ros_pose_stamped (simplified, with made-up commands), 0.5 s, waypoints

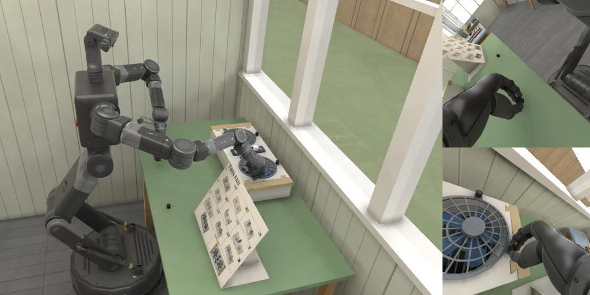R 655 -297 929, 0 -1 -100, 87 -50 1, 7, tips 15 34 123, 25 59 125, 6 55 125, -10 43 56, -22 42 50. L 255 46 850, 0 0 -100, 16 99 0, 9, tips 16 -36 124, 24 -60 125, 6 -59 125, -10 -42 56, -22 -42 51. Base. Camera 18 -1624 2006, 28 79 -54, 96 -29 6
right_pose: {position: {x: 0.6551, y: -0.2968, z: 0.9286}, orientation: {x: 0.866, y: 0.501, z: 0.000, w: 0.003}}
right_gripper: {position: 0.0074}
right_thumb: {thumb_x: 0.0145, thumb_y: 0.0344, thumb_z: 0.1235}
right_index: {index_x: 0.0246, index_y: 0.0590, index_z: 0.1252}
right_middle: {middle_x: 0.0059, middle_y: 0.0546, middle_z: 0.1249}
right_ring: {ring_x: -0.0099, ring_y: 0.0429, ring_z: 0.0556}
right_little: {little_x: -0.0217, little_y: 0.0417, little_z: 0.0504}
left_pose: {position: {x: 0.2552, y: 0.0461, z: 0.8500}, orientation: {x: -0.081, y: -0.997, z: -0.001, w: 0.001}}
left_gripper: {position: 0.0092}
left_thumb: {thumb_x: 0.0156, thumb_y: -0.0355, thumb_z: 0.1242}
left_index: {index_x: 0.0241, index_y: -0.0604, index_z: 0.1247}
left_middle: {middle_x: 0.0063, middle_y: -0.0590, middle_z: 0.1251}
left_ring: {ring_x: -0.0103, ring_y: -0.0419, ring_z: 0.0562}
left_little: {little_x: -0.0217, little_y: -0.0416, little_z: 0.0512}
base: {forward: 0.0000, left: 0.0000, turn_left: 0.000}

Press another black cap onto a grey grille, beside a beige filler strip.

right_pose: {position: {x: 0.6542, y: -0.2969, z: 0.9285}, orientation: {x: 0.866, y: 0.501, z: 0.000, w: 0.003}}
right_gripper: {position: 0.0000}
right_thumb: {thumb_x: 0.0174, thumb_y: 0.0513, thumb_z: 0.1176}
right_index: {index_x: 0.0220, index_y: 0.0473, index_z: 0.1211}
right_middle: {middle_x: 0.0063, middle_y: 0.0496, middle_z: 0.1229}
right_ring: {ring_x: -0.0102, ring_y: 0.0425, ring_z: 0.0559}
right_little: {little_x: -0.0211, little_y: 0.0412, little_z: 0.0514}
left_pose: {position: {x: 0.3746, y: 0.0284, z: 0.8963}, orientation: {x: 0.140, y: -0.990, z: 0.001, w: 0.000}}
left_gripper: {position: 0.0000}
left_thumb: {thumb_x: 0.0169, thumb_y: -0.0510, thumb_z: 0.1186}
left_index: {index_x: 0.0226, index_y: -0.0528, index_z: 0.1222}
left_middle: {middle_x: 0.0056, middle_y: -0.0507, middle_z: 0.1214}
left_ring: {ring_x: -0.0102, ring_y: -0.0433, ring_z: 0.0555}
left_little: {little_x: -0.0213, little_y: -0.0416, little_z: 0.0511}
